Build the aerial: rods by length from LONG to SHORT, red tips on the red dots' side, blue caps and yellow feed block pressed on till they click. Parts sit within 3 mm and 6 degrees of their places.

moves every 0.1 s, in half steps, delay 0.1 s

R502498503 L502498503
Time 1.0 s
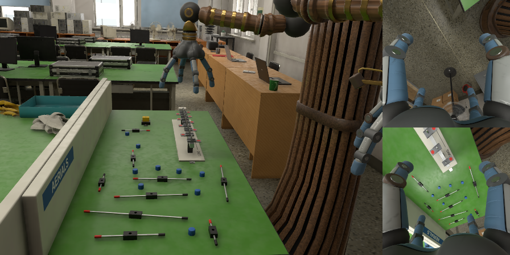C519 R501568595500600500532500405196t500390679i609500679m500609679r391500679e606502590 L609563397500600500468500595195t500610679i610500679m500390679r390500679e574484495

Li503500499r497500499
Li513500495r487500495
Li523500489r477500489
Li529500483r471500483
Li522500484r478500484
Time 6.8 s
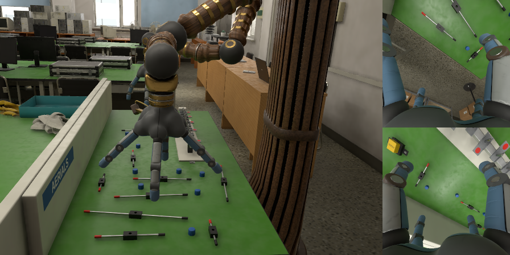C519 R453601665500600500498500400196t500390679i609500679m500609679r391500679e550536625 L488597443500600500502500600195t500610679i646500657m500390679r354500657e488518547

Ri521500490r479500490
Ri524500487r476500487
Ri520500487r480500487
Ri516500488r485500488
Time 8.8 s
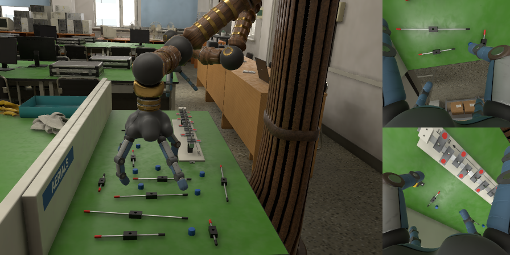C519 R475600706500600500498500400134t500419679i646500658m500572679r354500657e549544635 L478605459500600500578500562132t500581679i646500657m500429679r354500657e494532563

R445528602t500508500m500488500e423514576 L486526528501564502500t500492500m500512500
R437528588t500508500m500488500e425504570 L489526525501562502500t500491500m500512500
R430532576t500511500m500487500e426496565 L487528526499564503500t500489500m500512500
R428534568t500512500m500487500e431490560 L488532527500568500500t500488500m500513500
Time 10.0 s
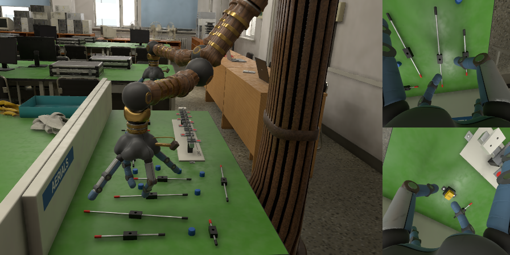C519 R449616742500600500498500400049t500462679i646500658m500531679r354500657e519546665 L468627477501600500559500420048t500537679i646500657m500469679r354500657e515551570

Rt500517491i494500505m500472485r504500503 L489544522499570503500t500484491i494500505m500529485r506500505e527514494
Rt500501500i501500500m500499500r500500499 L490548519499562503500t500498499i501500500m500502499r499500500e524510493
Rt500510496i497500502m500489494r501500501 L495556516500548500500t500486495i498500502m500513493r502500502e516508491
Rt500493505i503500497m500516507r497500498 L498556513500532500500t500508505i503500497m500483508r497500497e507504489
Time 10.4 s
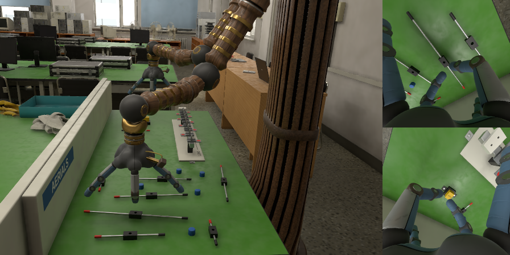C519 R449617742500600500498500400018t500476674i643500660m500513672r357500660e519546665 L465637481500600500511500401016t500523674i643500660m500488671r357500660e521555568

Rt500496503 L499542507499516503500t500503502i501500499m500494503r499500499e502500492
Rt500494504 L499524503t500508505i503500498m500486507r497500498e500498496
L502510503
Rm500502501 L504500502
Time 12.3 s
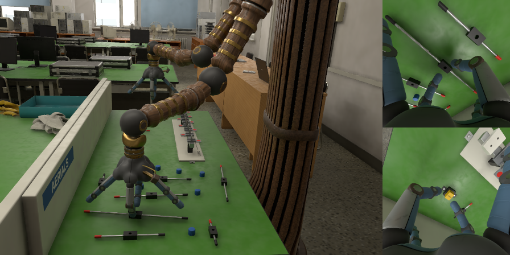C519 R449617742500600500498500400040t500470679i645500657m500529679r355500659e519546665 L464647482500600500496500400038t500529679i646500657m500471679r354500657e527558564

Le517504481
Le515504482
Le512502484
hold
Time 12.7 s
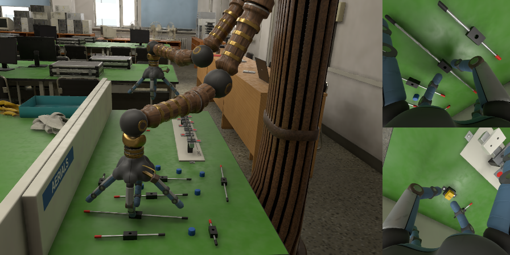C519 R449617742500600500498500400040t500470679i645500657m500529679r355500659e519546665 L464647482500600500496500400038t500529679i646500657m500471679r354500657e532559561

hold
hold
L503514505500500500500t500494500m500505500
L504528507t500488500m500511500
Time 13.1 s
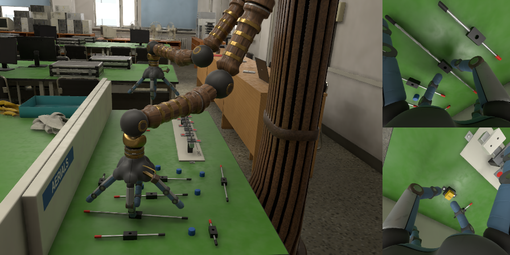C519 R449616742500600500498500400040t500470679i645500657m500529679r355500659e519546665 L464647482500600500496500400038t500529679i646500657m500471679r354500657e533560560

L506524506t500495498m500507497
L504510502t500482489i497500503m500527484r503500503
Lt500496500i499500500m500504500r501500500
Lt500493497i499500500m500508496r501500500
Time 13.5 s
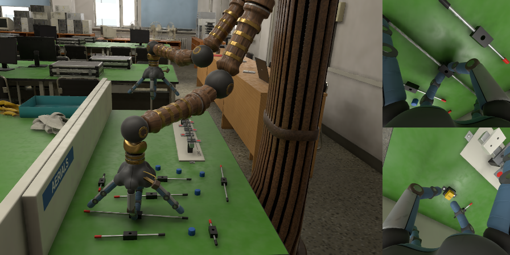C519 R449616742500600500498500400040t500470679i645500657m500529679r355500659e519546665 L465652483500600500496500400017t500519677i646500658m500482676r354500658e533560560

Lt500478486i496500503m500531478r504500503
L502498503t500465471i493500506m500548455r507500506
L501484502t500464470i492500506m500549453r508500506
L503468510500498500500t500464470i492500506m500550453r508500506
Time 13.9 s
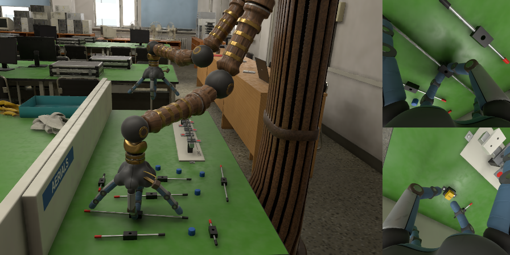C519 R449617742500600500498500400040t500470679i645500657m500529679r355500659e519546665 L465652483500600500496500400014t500517676i639500663m500482676r361500663e533560560

L513454534500492500500t500465471i492500506r508500506
L524446562500482500500i492500505r508500505
L532446585500462500500i492500505r508500505
L535450598500446500500i492500505r508500505
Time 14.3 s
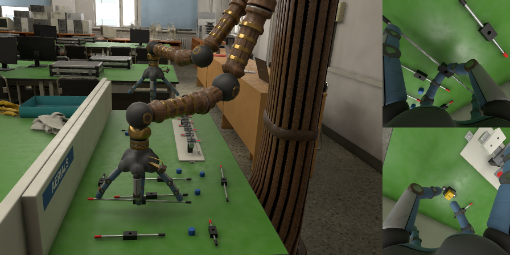C519 R449617742500600500498500400040t500470679i645500657m500529679r355500659e519546665 L468642492500600499506499400014t500516676i629500670m500482676r371500670e540563566

L533460594502434499500t500465472i492500505r508500505
L530468586504428500500i491500505r509500505
L529472580504428500500
L528474578503430501500
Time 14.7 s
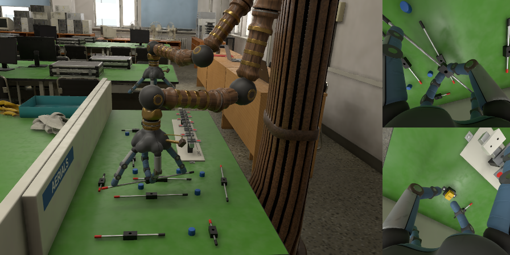C519 R449617743500600500498500400040t500470679i645500657m500529679r355500659e519546665 L474634510500600499548499412014t500516676i627500671m500482676r373500672e557569574

L528476578502430499500
L529478580503430498500
L529478580503430501500i492500504m500550452r509500504
L529478580503428501500
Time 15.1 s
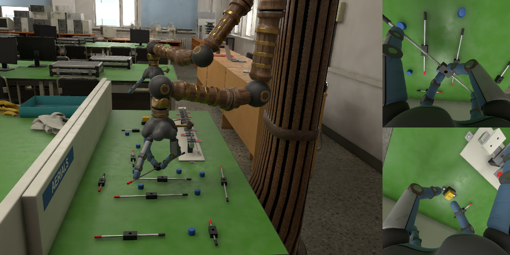C519 R449616742500600500498500400040t500470679i645500657m500529679r355500659e519546665 L480629526500600499586499449014t500516676i626500672m500482676r374500672e572571575

L529480580503428501500
L528480578504430500500
L529480580503430498500e535500510
L530482582502428499500e535498513
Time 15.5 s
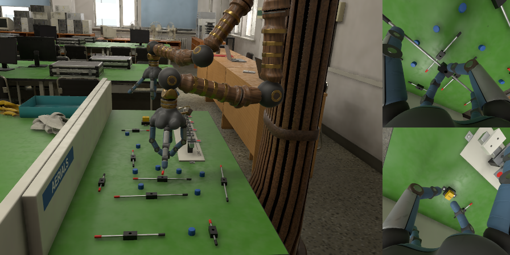C519 R449617742500600500498500400040t500470679i645500657m500529679r355500659e519546665 L485625543499600499600501500014t500516676i626500672m500482676r375500672e585570575

L529482584502426499500
L529482584503426501500
L531484583503426501500
L531484583503426501500
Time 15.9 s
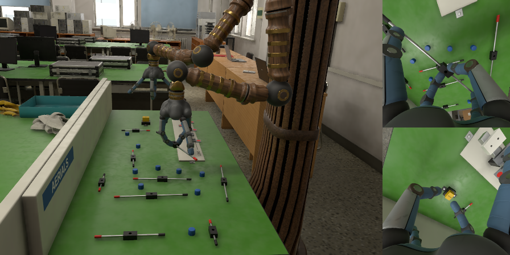C519 R449617742500600500498500400040t500470679i645500657m500529679r355500659e519546665 L492620564500600499581501559014t500516676i626500672m500482676r375500672e593570577

L529486584502428499500
L528486583502428499500
L531488583502428499500
L532490590503428501500
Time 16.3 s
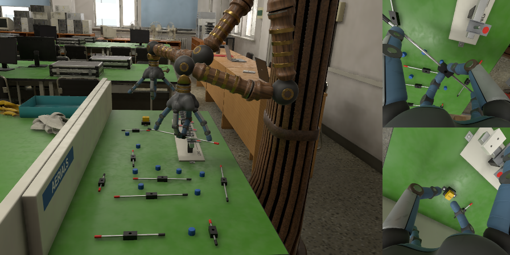C519 R449617742500600500498500400040t500470679i645500657m500529679r355500659e519546665 L498618580500600499544501590014t500516676i626500672m500482676r375500672e600568580

L535494595503436501500
L536498599502448499500
L531508588502466499500
L524520567500482500500
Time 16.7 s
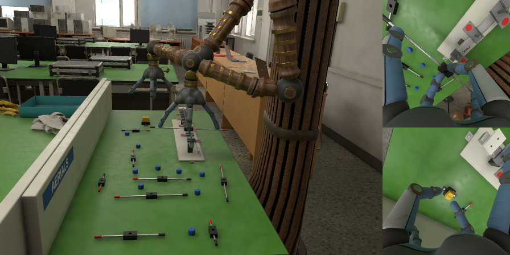C519 R449617743500600500498500400040t500470679i645500657m500529679r355500659e519546665 L505617600500600500497500600014t500516676i626500672m500482676r375500672e606567583

L516524541
L507522517503498501500
L503514501
L501508497
